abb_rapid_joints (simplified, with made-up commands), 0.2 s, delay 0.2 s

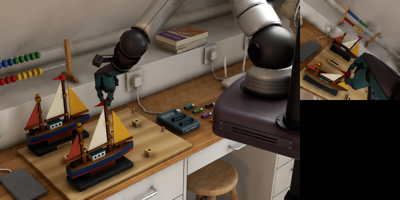R joints 32 54 58 117 67 -52 -65, 531 85 270, 2 6 -100, 96 -29 0, 7, tips 15 32 125, 15 64 126, 7 43 74, -10 40 66, -22 39 60. Torso joints 861. Base. Camera -260 1064 891, 48 -75 -45, -84 -54 -1
MoveAbsJ [31.7,53.5,57.9,117.2,67.4,-51.7,-64.8], v10, fine, tool0;
g_MoveTo 6.8;
Set_thumb [15.4,32.0,124.6];
Set_index [15.2,64.2,126.0];
Set_middle [6.6,43.4,73.8];
Set_ring [-10.1,40.3,65.8];
Set_little [-21.7,38.7,59.9];
Set_torso [861.3];
Set_base [0.0,0.0,0.0];

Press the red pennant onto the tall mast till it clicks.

g_MoveTo 0.0;
Set_thumb [14.9,35.7,124.2];
Set_index [15.8,58.4,125.4];
Set_middle [6.5,42.9,73.3];
Set_little [-21.4,38.6,60.0];
Set_base [0.0,0.2,0.0];
